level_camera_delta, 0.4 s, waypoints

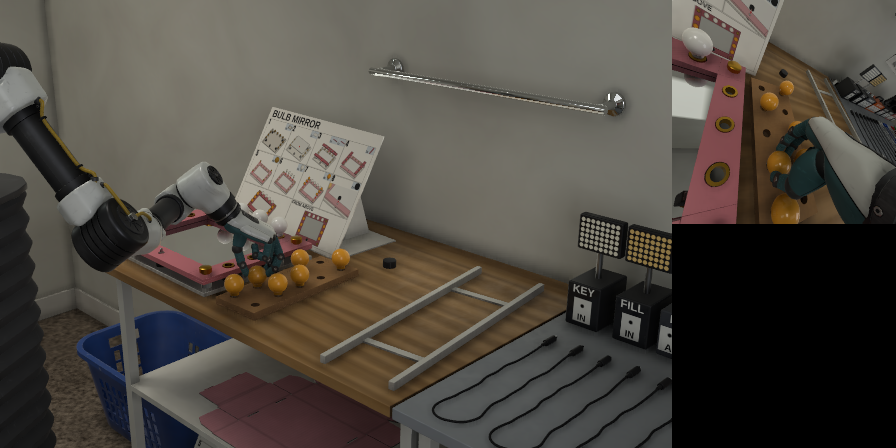R -166 723 1751, 0 100 0, 97 0 23, 28, tips 15 24 124, 23 66 125, 6 68 125, -10 40 60, -21 40 54. Base. Camera 779, 0 34 94, 100 1 0

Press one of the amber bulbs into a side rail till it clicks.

R501477500500500500485t502527491i498486495m500486494r500501497l500501498
